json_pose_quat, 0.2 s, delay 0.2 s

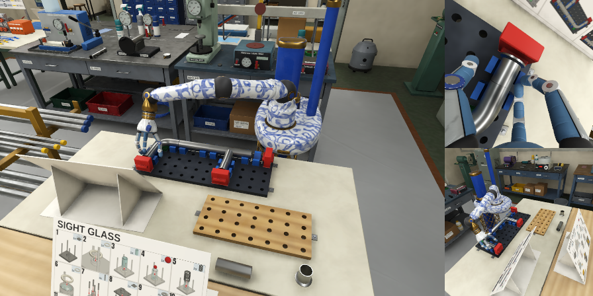R 443 -577 64, 53 -2 -85, 1 -100 4, 52, tips 0 -80 145, 8 7 147, -10 5 146. Base. Camera 1298 27 818, -77 -21 -60, -26 97 -1
{"arm": {"position": [0.443, -0.577, 0.064], "rotation": [0.016, 0.961, 0.011, 0.276], "gripper": 0.052, "thumb": [0.000, -0.080, 0.145], "index": [0.008, 0.007, 0.147], "middle": [-0.010, 0.005, 0.146]}, "base": [0.000, 0.000, 0.000]}

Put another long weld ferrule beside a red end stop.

{"arm": {"position": [0.443, -0.577, 0.063], "gripper": 0.037, "thumb": [0.000, -0.064, 0.148], "index": [0.008, 0.005, 0.146], "middle": [-0.006, 0.004, 0.147]}}
